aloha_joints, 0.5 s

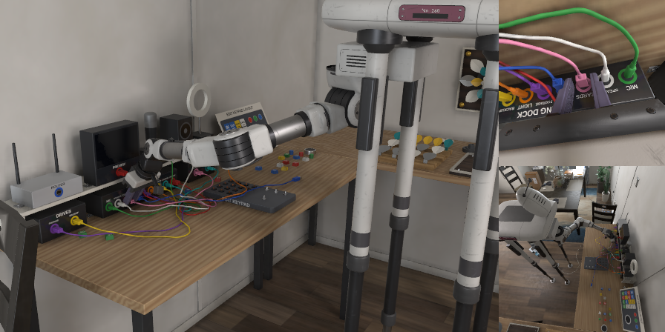R joints -69 79 101 86 -65 -47 -27, 869 230 42, 56 0 -83, 0 100 -1, 28. Torso joints 661. Base. Camera -346 1354 665, 53 -79 -30, -83 -56 1
[-1.199, 1.376, 1.762, 1.499, -1.132, -0.814, -0.464, 0.25, 0.661, 0.000, 0.000, 0.000]

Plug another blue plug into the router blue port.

[-1.273, 1.401, 1.753, 1.614, -1.113, -0.841, -0.502, 0.25, 0.661, -0.001, 0.000, 0.001]
